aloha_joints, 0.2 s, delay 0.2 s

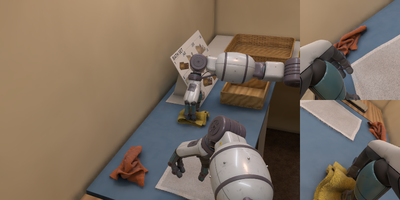R joints 58 38 -29 76 83 -85 -71, 734 -297 832, 0 2 -100, 9 100 2, 19, tips 21 30 154, 30 70 155, 6 68 155. L joints 64 52 -62 127 28 -79 64, 605 150 905, 2 0 -100, -100 7 -2, 52, tips 21 -22 153, 30 -94 155, 6 -95 154. Torso joints 499. Camera 343 943 1693, 38 -77 -50, -91 -40 -8
[1.110, 0.908, -1.083, 2.223, 0.483, -1.387, 1.109, 0.44, 0.021, -0.022, 0.153, 0.030, -0.094, 0.155, 0.006, -0.095, 0.154, 1.006, 0.664, -0.509, 1.325, 1.453, -1.487, -1.242, 0.16, 0.021, 0.030, 0.154, 0.030, 0.070, 0.155, 0.006, 0.068, 0.155, 0.499]

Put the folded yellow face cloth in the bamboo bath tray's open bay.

[1.112, 0.907, -1.083, 2.222, 0.483, -1.388, 1.108, 0.44, 0.021, -0.022, 0.153, 0.030, -0.094, 0.155, 0.006, -0.094, 0.154, 1.005, 0.662, -0.510, 1.319, 1.453, -1.485, -1.247, 0.00, 0.024, 0.059, 0.146, 0.029, 0.051, 0.148, 0.007, 0.060, 0.151, 0.499]
